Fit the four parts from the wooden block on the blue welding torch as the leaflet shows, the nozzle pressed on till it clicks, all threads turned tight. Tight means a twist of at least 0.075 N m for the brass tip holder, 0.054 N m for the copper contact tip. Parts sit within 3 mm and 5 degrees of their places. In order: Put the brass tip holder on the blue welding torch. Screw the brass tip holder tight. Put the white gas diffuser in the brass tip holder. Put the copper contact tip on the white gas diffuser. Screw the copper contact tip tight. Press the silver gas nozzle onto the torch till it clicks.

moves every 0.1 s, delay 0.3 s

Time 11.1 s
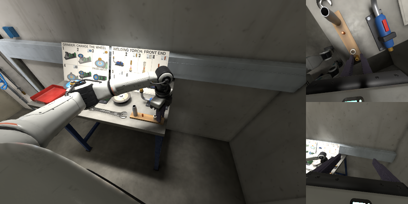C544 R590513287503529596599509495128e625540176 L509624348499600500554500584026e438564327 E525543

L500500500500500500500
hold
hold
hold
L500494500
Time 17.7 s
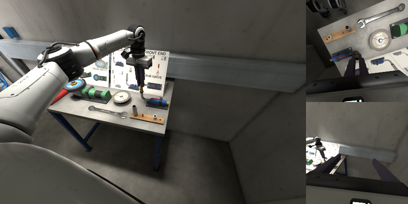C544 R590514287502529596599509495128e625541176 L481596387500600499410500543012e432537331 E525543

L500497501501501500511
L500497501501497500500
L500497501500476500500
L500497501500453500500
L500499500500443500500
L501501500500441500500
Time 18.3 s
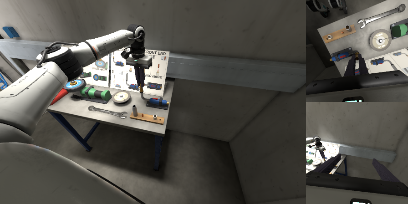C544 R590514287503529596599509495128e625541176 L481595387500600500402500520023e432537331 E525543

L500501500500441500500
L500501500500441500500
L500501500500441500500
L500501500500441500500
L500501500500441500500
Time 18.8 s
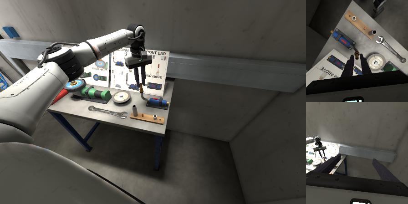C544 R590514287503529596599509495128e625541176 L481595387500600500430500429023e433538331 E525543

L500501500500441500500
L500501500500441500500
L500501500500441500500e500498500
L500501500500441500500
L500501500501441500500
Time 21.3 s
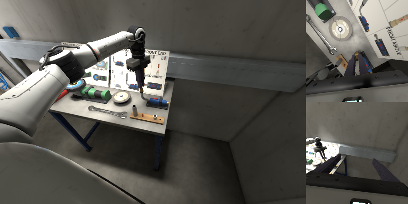C544 R590513287502529596599509495128e625540176 L481597387500600500584500555012e432539331 E525543

L500500500500560500500
L500500500500559500500
L500500500500559500500
L500500500500559500500
L500500500500559500500
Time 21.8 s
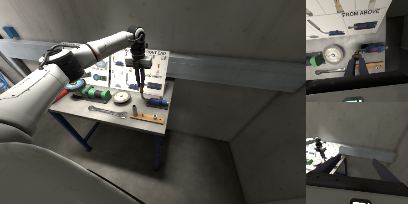C544 R590513287502529596599509495128e625540176 L481597387500600500591500459012e432539331 E525543

L500500500500560500500
L500500500500560500500
L500500500500559500500
L500500500500559500500
L500500500500559500500
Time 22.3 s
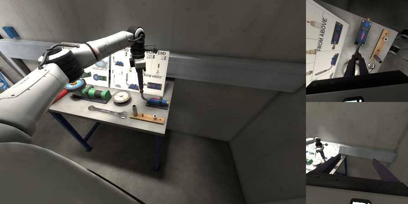C544 R590513287502529596599509495128e625540176 L481597387500600500503500400012e432538331 E525543

L500500500500559500500
L500500500500560500500
L500500500500560500500
L500500500500559500500
L500500500500559500500
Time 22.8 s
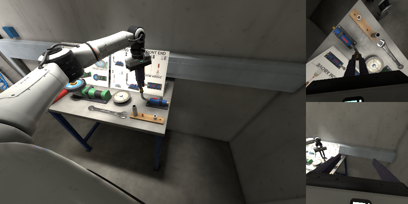C544 R590513287503529596599509495128e625540176 L481597387500600500407500464012e432538331 E525543

L500500500500555500511
L500500500500535500500
L500500500500509500500
L500500500500478500500
L500500500500453500500
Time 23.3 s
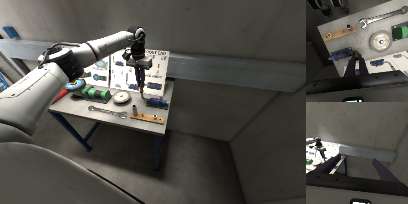C544 R590513287502529596599509495128e625540176 L481597387500600500411500546012e433538331 E525543

L500500500500442500500
L500500500500441500500
L500500500500441500500e498498499
L500500500500440500500
L500500500500440500500
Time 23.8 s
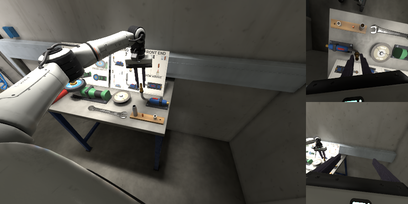C544 R590513287503529596599509495128e625540176 L481597387500600500405500470023e433538331 E525543

L500501500500441500500
L500500500501441500500
L500500500501440500500
L500500500500440499500
L500500500500441499500
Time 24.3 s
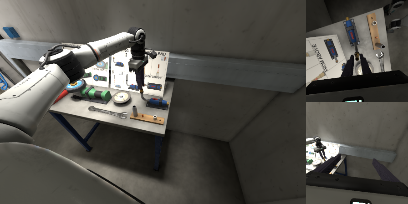C544 R590514287503529596599509495128e625542176 L481598387500600500485500401023e432539331 E525543

L500500500500441500500
L500499500500440500500
L500500500500440500500
L500500500500441500500
L500500500500441500500
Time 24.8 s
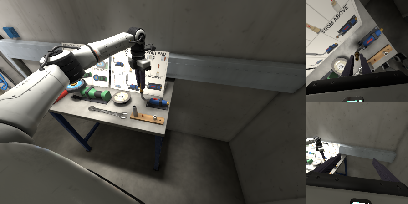C544 R590514287503529596599509495128e625542176 L481598387500600500583500444023e432540331 E525543

L500500500500440500500
L500500500500440500500
L500500500500441500500e499498500
L500500500500441500500
L500500500500440500500
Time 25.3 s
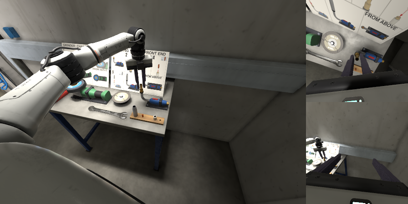C544 R590514287503529596599509495128e625542176 L481598387500600500587500550023e433540331 E525543

L500500500500440500500
L500500500500445500477
L500500499500466500500
hold
L500500500
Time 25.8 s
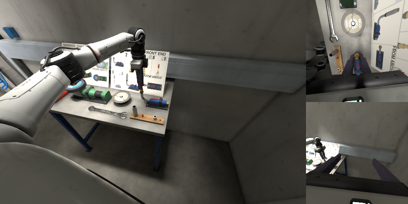C544 R590514287503529596599509495128e625542176 L481598387500600500495500600023e432540331 E525543

hold
hold
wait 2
L500500500500525500500
L500500500500549500500
L500500500500558500500
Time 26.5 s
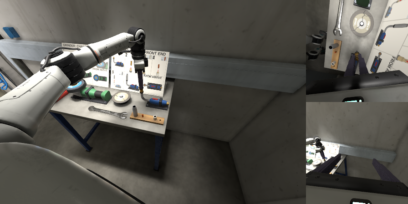C544 R590514287502529596599509495128e625542176 L481598387500600500485500599012e432540331 E525543

L500500500500559500500
L500500500500560500500
L500500500500560500500
L500500500500559500500
L500500500500559500500
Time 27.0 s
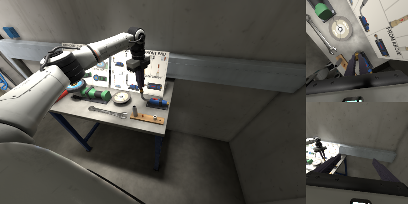C544 R590514287502529596599509495128e625542176 L481598387500600500577500564012e432540331 E525543

L500500500500559500500
L500500500500559500500
L500500500500559500500
L500500500500560500500
L500500500500560500500
